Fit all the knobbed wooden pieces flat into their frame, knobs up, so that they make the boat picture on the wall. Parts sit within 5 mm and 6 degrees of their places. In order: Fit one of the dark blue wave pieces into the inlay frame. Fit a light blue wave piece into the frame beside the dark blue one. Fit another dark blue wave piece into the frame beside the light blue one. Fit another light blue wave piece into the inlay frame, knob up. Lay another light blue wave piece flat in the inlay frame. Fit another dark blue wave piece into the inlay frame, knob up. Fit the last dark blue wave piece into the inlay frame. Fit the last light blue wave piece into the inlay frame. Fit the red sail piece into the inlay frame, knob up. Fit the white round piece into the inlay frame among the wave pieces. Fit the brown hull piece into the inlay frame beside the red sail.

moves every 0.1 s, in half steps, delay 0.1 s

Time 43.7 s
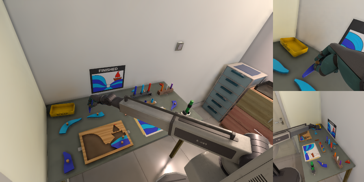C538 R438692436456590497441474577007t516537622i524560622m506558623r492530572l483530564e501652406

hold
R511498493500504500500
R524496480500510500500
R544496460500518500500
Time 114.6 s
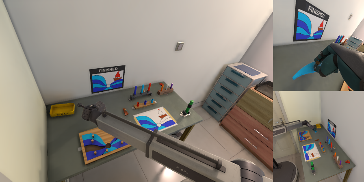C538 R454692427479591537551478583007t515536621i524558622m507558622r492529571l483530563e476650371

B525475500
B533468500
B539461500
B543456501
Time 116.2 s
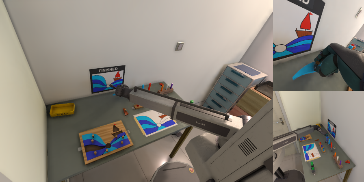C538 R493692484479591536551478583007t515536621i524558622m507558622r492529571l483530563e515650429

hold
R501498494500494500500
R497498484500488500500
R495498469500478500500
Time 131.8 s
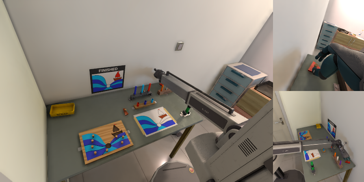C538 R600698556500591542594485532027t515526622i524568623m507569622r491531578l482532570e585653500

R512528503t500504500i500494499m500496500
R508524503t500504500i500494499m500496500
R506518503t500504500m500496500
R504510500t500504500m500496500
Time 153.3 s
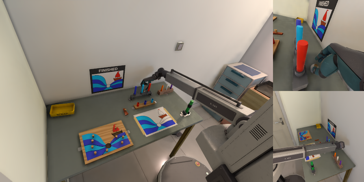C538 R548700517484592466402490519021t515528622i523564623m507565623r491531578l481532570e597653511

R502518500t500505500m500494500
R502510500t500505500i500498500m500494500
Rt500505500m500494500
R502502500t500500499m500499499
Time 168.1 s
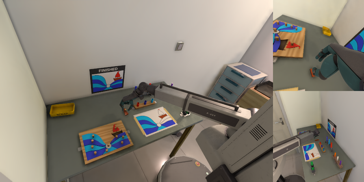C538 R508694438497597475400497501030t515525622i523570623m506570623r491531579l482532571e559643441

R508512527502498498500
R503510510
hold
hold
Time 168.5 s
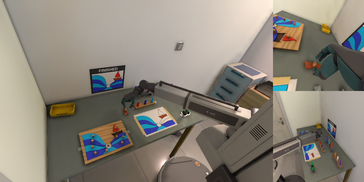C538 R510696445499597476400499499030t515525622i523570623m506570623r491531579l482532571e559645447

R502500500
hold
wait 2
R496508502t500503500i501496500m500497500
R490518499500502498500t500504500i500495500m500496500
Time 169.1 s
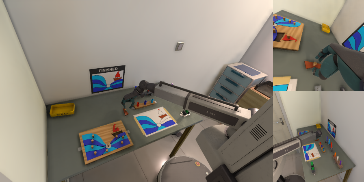C538 R510696445499597476400499499030t515525622i523570623m506570623r491531579l482532571e559645447

R488526499i500494500m500496500
R490528499t500504500i500494499m500496500
R494524501i500494499m500496500
R498518502t500503500i500495499m500496500
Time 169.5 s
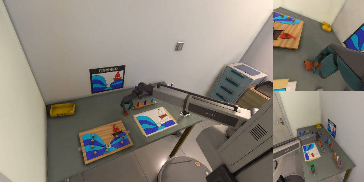C538 R507702444500597477400500500019t515530622i524563623m506565623r491531579l482532571e557649446

R500510502t500503500i500498500m500496500
Rt500504500m500496500
R500500500t500504500i500499500m500496500
R502500500t500504500i500497499m500496500
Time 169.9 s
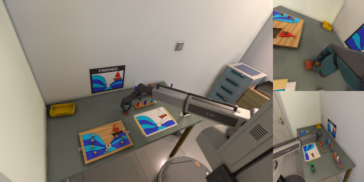C538 R507704444500597477400500500011t515533622i524560622m506560623r491531579l482532571e556651447

R502500502t500504500i500496499m500495500
R502500502t500501500i500501500m500499500
Rt501505498i499499500m500499499r500499498l501500499
Rt501506498r500499496l501499496
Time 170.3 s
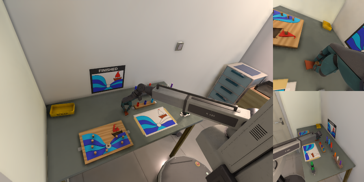C538 R507704444500597477400500500009t515534622i524559622m506558623r491531579l482532571e556652446

Rt500504499
Rm500498499r500499496l501499496
Rt500502499r500499496l502499500
Rl502499500
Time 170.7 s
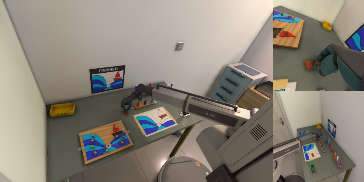C538 R507704444500597477400500500008t515535622i523559622m506558623r491530574l482531566e556652446

Rt500503499l501499500
Rl501499500
hold
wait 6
R502494502
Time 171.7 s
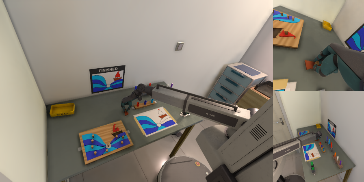C538 R507704444500597477400500500008t515535622i523559622m506558623r492530573l483529565e556652446

R502484502
R502474502
R502464502
R502460502
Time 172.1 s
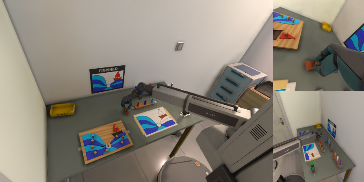C538 R507700444500597477400500500008t515535622i523559622m506558623r492530573l483529565e556649446

R500472502
hold
hold
hold
R502498502
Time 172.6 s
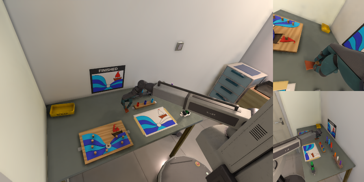C538 R507696444500597477400500500008t515535622i523559622m506558623r492530573l483529565e556645446

R502496502
R502488500
R502480498498502500500
R501478490498508500500
R498482478500518502500
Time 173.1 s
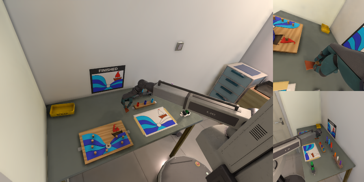C538 R507694444500597476400500500008t515535622i523559622m506558623r492530573l483529565e556643446

R495488463500528502500
R496496455500534502500
R494498451500538502500
R494498449500538502500
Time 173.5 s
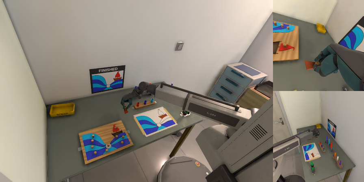C538 R506691437495597476402499518008t515535622i523559622m506558623r492530573l483529565e559641435

R494498449500538502500
R496500449500540502500
R494500449500540502500
R494500449502540502500
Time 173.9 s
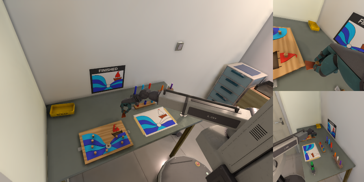C538 R504691426487597479411498545008t515535622i523559622m506558623r492530573l483529565e561641418

R494500449502540502500
R495498447500540502500
R492498449500538502500
R492500449500540502500
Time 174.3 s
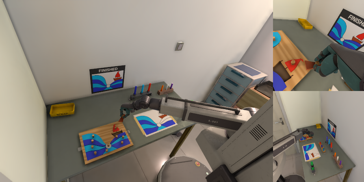C538 R502691415480597484427496569008t515535622i523559622m506558623r492530573l483529565e560641400

R494500449502540502500
R494498449502540502500
R492498449500540502500
R492498449500540502500
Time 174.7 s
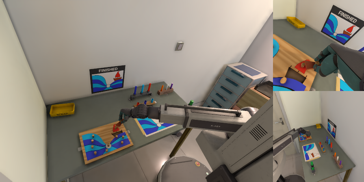C538 R501691404475596491450495586008t515535622i523559622m506558623r492530573l483529565e556642383

R492500449500538500500
R494500451502534500500
R495504463502528500500
R498512476500520500500
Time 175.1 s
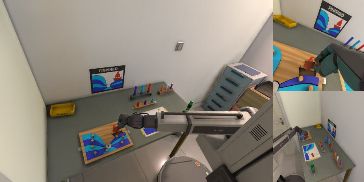C538 R499691393473596499475494597008t515535622i523559622m506558623r492530573l483529565e549642368

R499526490
R500534498
R500530502
R502520502
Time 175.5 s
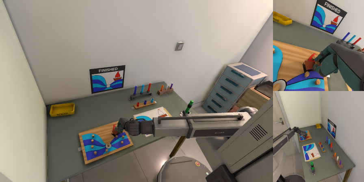C538 R498696389473596502484494598008t515535622i523559622m506558623r492530573l483529565e545646363

R502510502
hold
hold
hold
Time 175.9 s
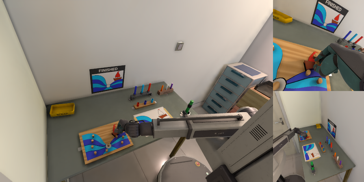C538 R498700389473596501483494598008t515535622i523559622m506558623r492530573l483529565e545649363

R502500502502502500500
R500502502506502503500
R500506500510502503500
R502506498512500503500
R502506498508500501500
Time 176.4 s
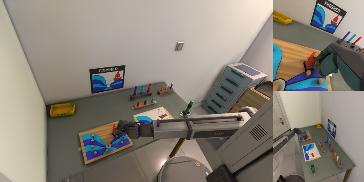C538 R498700389472596506485490598008t515535622i523559622m506558623r492530573l483529565e545651361

R502506500
hold
R500500498
R500500496
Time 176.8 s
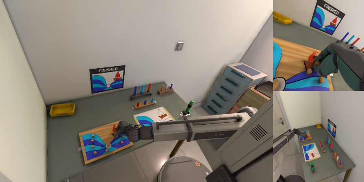C538 R498702389472595509485486598008t515535622i523559622m506558622r492530573l483529565e545653360

R500500496
R500502502492500499500
R501504508486500499500
R501504510486500497500
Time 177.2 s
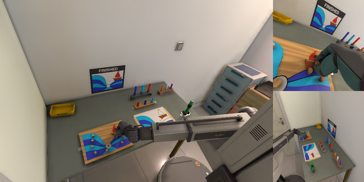C538 R498702388472596507485488598007t515535622i523559622m506558622r492530573l483529565e545653360

R501502508488500497500
hold
hold
hold
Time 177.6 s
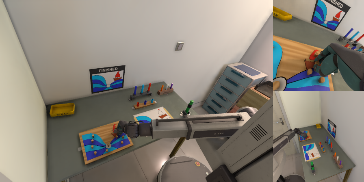C538 R498703389473596500485496599007t515535622i523559622m506558622r492530573l483529565e544651363

Rt500501500i500499500m500499500r500500499l500500501
R502498502t499500500i500499500m500501500r500499500l499500500
Rt500499500i500501500r499500500l501500500
R502496502m500501500r500501500l501500500
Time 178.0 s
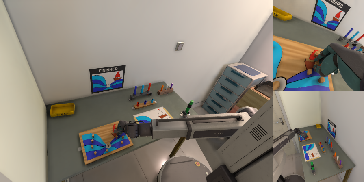C538 R498703389473596500485496599009t514535622i523559622m506558623r492529573l482529565e544651363

Rt500499500i500502501m500501500r500501500l501500500
R502494502t500499500m500502500
R502492502t500495500i500505501m500505500
R500488502t500492500i500510501m500509500r500500502l500501502
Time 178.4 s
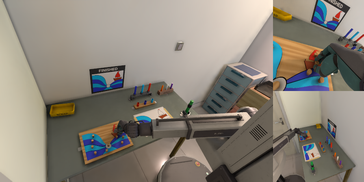C538 R498702389473596500485496599012t514533622i523561623m507560623r492530574l483529565e545651363

R500480502i500510501m500509500r500501503
R502468502l500503504
R508446501t501498500r500501502
R514428499l500502503
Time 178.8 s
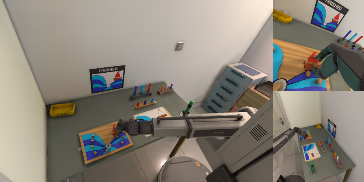C538 R498697389473596500485496599029t514526622i523571624m507570623r492531577l482531568e545647363

R532426497
R551438494t500499500l500501502
R551462494
R536482497
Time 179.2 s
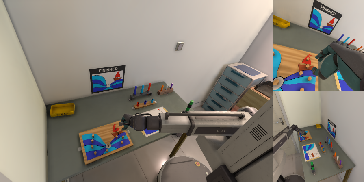C538 R506683388473596500485496599030t515525622i523571624m507570623r492531578l482532570e551635363

R520496500
hold
hold
hold
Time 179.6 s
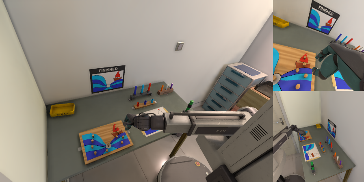C538 R509682387473596500485496599030t515525622i523571624m507570623r492531578l482532570e556633362

hold
hold
hold
hold
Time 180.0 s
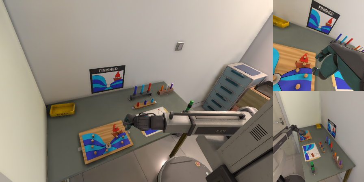C538 R509682387473596500485496599030t515525622i523571624m507570623r492531578l482532570e556633362

hold
hold
hold
hold
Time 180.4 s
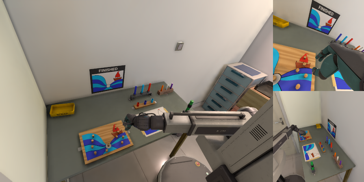C538 R509682387473596500485496599030t515525622i523571624m507570623r492531578l482532570e556633362

done
